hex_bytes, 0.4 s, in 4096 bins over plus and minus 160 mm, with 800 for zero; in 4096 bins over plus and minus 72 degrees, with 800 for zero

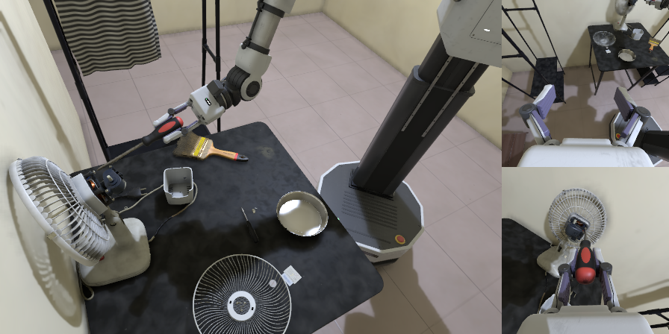R -140 482 489, -77 21 -61, -61 -52 60, 25. L 843 339 278, -81 51 -28, -31 2 95, 96. Camera 1533, 8 77 64, 100 -10 0

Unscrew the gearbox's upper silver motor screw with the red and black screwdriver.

8047FF7FF7FB800916FE2800800800800800800000
